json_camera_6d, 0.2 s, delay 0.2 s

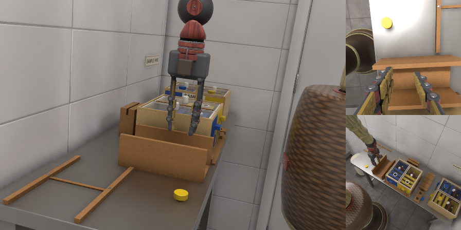R 23 22 834, -10 96 25, -96 -16 24, 41. Base. Camera 349, 11 -97 -24
{"arm": {"position": [0.023, 0.022, 0.834], "rotation": [-0.268, 0.213, -0.940, -0.958, -0.164, 0.236], "gripper": 0.041}, "base": [0.000, 0.000, 0.000]}

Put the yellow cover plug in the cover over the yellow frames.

{"arm": {"position": [0.024, 0.084, 0.755], "rotation": [-0.268, 0.203, -0.942, -0.958, -0.164, 0.237], "gripper": 0.041}, "base": [0.000, 0.000, 0.000]}
